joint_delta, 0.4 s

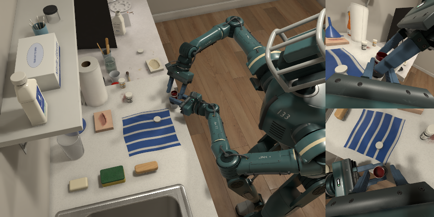R joints 73 89 -67 121 -85 65 -4, 423 -333 92, 40 30 -87, 59 -81 -1, 58. L joints 72 -17 -101 80 -13 -49 -86, 426 -332 70, 63 -77 -14, -77 -63 -1, 28. Torso joints 379. Camera 633 722 1196, -9 -66 -74, -97 21 -7

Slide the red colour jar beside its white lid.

R500500500500500500500457 L500500500500500500500472
